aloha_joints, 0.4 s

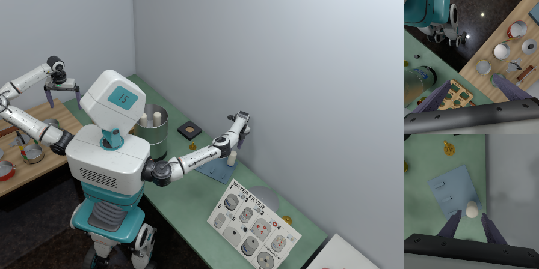R joints 98 46 -117 42 -71 81 -55, 570 -509 160, 0 0 -100, 74 -67 0, 60. L joints 10 116 19 113 -54 104 -131, 301 386 406, 0 0 -100, -32 95 0, 128. Torso joints 352. Base. Camera -756 -521 1586, 69 11 -72, 28 -95 11
[0.171, 2.024, 0.336, 1.977, -0.937, 1.820, -2.284, 1.00, 1.715, 0.804, -2.036, 0.731, -1.236, 1.408, -0.960, 0.47, 0.352, 0.000, 0.000, 0.000]

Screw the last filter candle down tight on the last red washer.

[0.171, 2.024, 0.336, 1.977, -0.937, 1.820, -2.284, 1.00, 1.690, 0.800, -2.025, 0.719, -1.239, 1.392, -1.074, 0.47, 0.352, 0.000, 0.000, 0.000]
